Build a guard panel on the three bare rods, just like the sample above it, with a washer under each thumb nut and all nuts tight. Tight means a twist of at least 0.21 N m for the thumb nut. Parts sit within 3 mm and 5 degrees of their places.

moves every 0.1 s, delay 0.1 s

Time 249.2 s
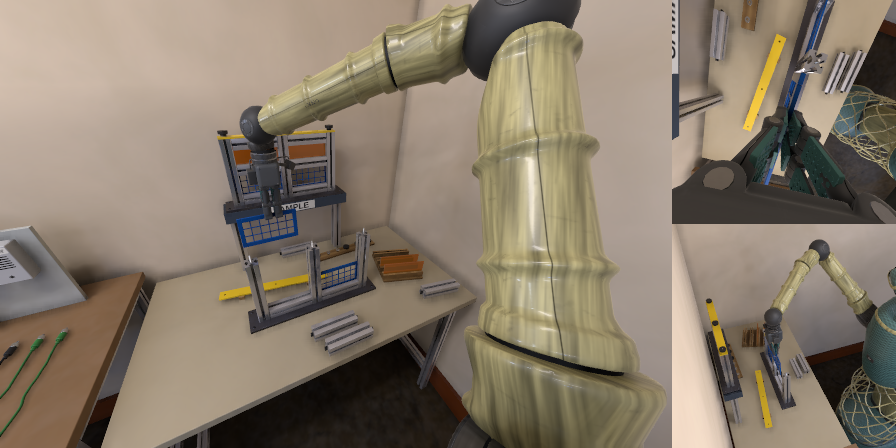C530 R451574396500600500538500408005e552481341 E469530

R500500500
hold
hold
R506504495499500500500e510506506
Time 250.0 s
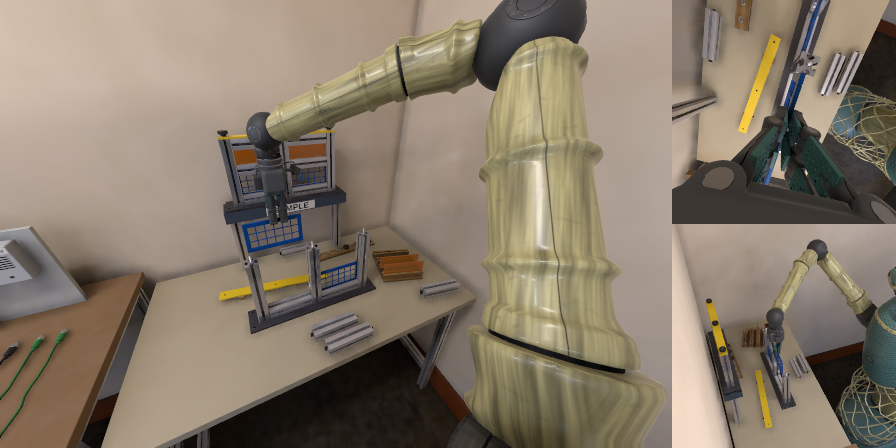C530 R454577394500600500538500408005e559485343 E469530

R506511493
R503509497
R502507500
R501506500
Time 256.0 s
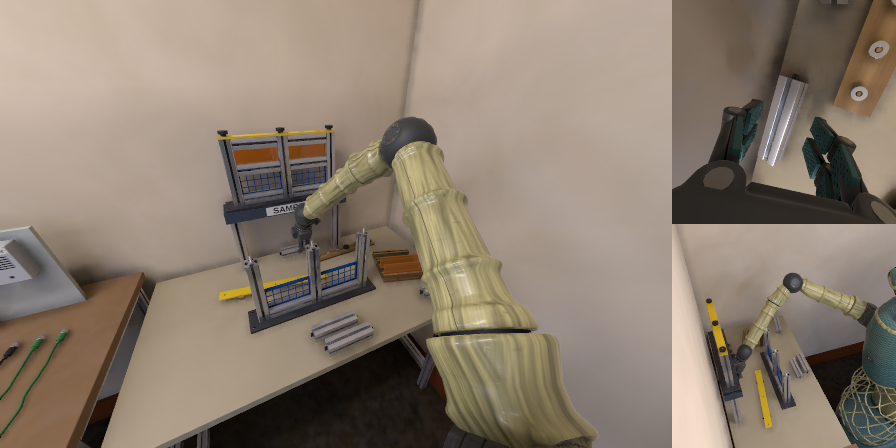C530 R458650467481588544533548419064e536524375 E469530

R494515511
R493522513
R495523513
R497519510
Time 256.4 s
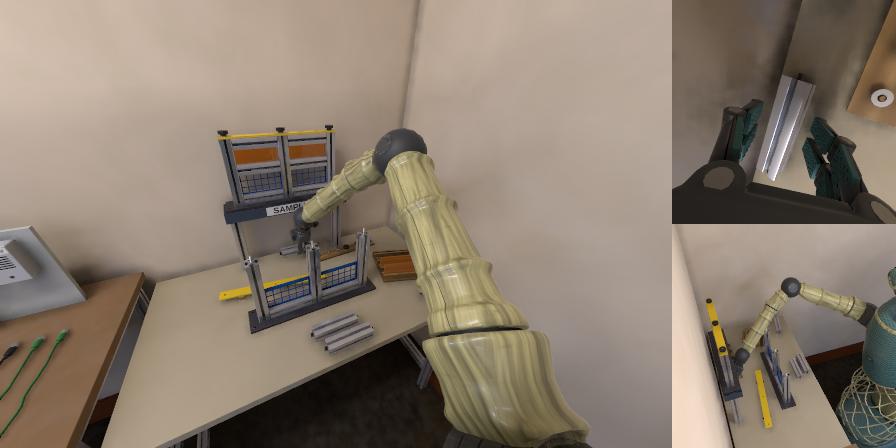C530 R456657471482588545533548419064e533530378 E469530

R497512506501501500500
R497506502
hold
R498502500
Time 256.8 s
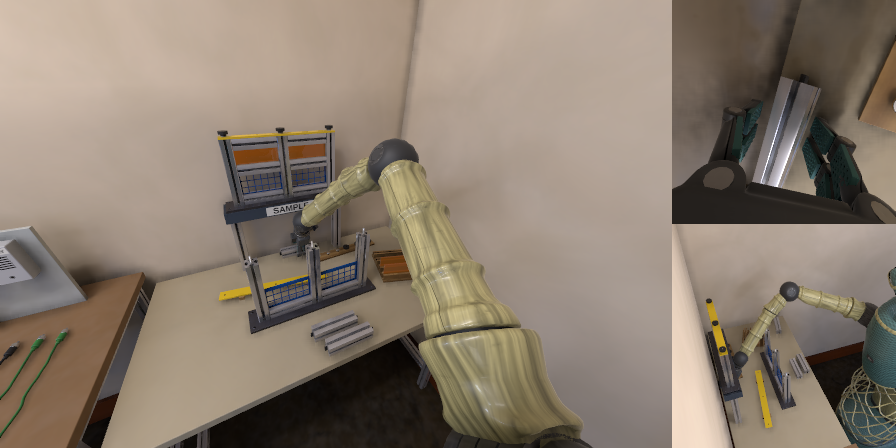C530 R455661474482587545533549419064e530535380 E469530

R499502500500499500463
hold
hold
R499501500
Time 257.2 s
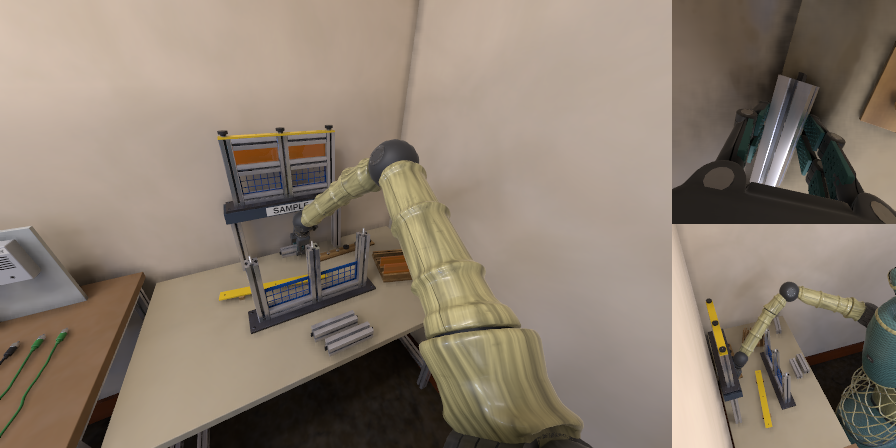C530 R454662474482587545533549419047e530536380 E469530

R500502501
hold
hold
R502491494
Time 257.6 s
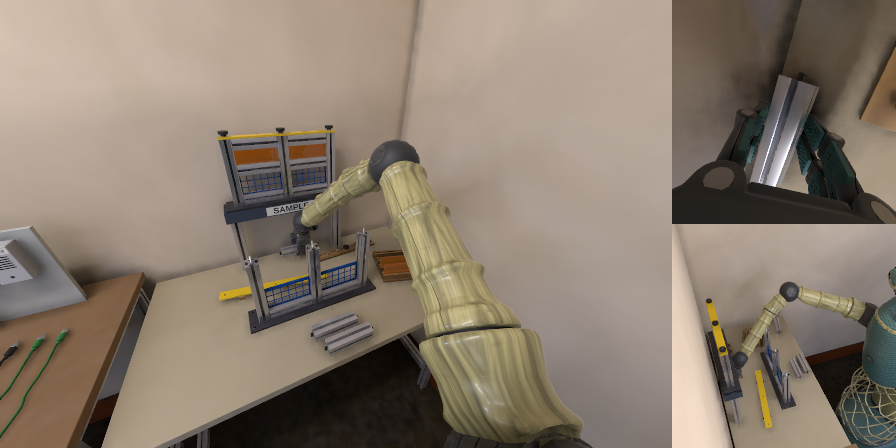C530 R454661474482588545533548419047e531536380 E469530

R504480486500501500500e503475490
R502469474498500499500e507467486
R499462464496500498500
R498458460496500498500
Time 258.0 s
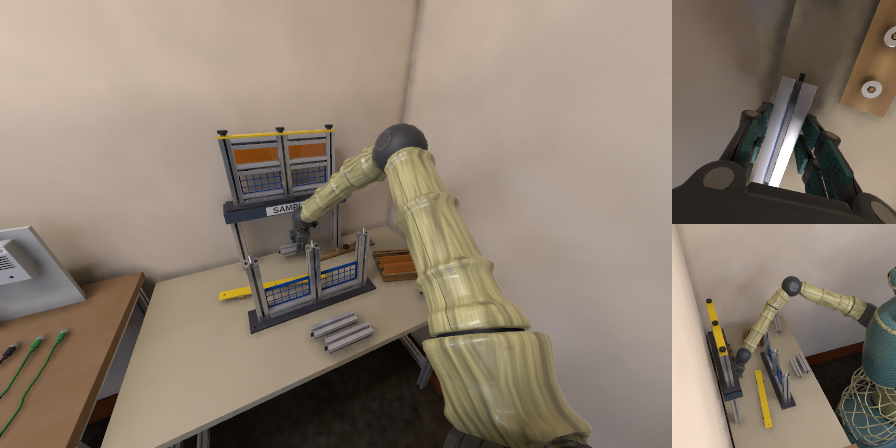C530 R455652466483589543534546418040e532527376 E469530

R498458459495500498500
R498460459495500498500
R498460459495500498500
R497460458494500498500e515471481
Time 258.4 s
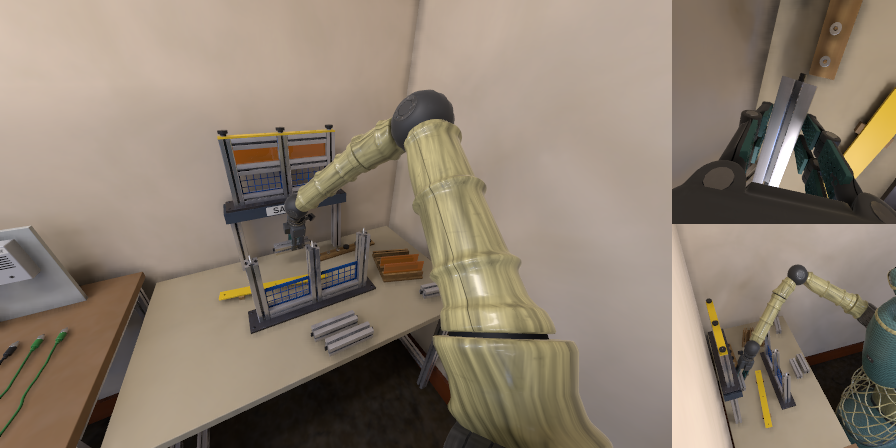C530 R454636448485592537535540415040e538512368 E469530

R497459458494500498500
R498460459495500498500
R498460458495500498500
R498460458494500498500
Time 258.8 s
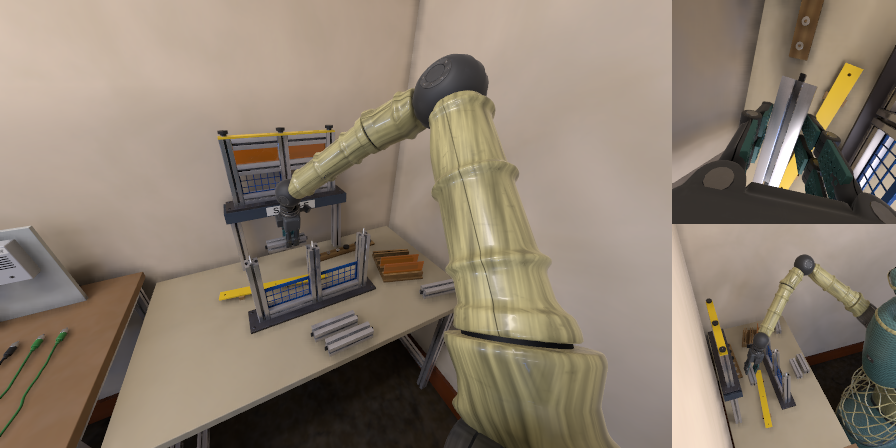C530 R453619431488594530536533413040e545500360 E469530

R498460458494500498500e514479480
R498460459495500498500e512478479
R498461459495500498500e512481480
R497462460495500498500e512483481
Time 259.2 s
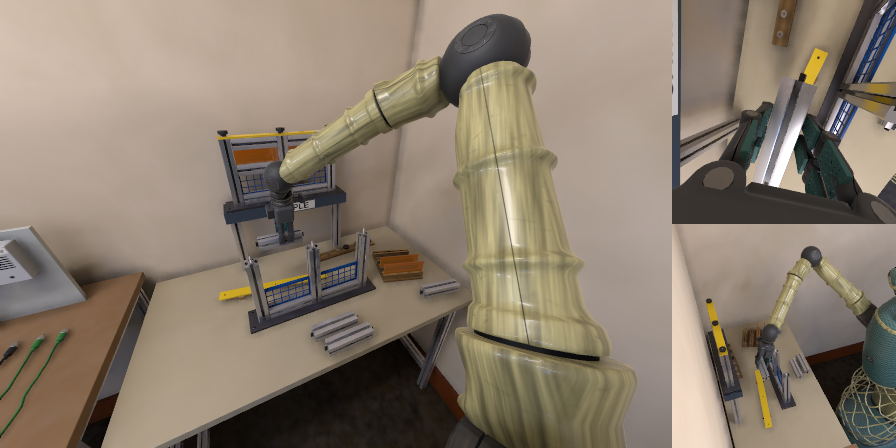C530 R452605415490597524536526411040e550490351 E469530

R498464463495500498500e511486483
R498472471496499499500e509489487
R499480481497500499500e506493491
R499489490
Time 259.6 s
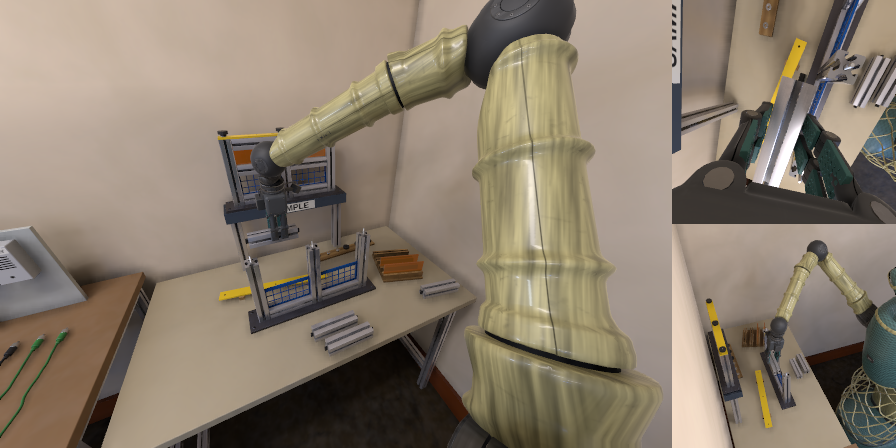C530 R451591400493598518537520409040e555484343 E469530

hold
hold
hold
hold
R507503493502499501500
